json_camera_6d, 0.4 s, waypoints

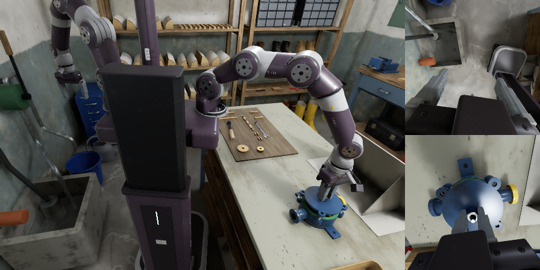R 443 217 774, -2 83 56, 95 -16 26, 22. L -633 -196 1070, -2 83 56, 100 6 -6, 94. Base. Camera 716, 2 -83 -56
{"right": {"position": [0.443, 0.217, 0.774], "rotation": [-0.302, -0.537, 0.788, 0.953, -0.156, 0.259], "gripper": 0.022}, "left": {"position": [-0.633, -0.196, 1.070], "rotation": [0.080, -0.560, 0.825, 0.997, 0.061, -0.055], "gripper": 0.094}, "base": [0.000, 0.000, 0.000]}

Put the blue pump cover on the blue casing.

{"right": {"position": [0.441, 0.227, 0.781], "rotation": [-0.302, -0.537, 0.787, 0.953, -0.157, 0.259], "gripper": 0.000}, "left": {"position": [-0.634, -0.196, 1.070], "rotation": [0.080, -0.559, 0.826, 0.997, 0.060, -0.056], "gripper": 0.094}, "base": [0.000, 0.000, 0.000]}
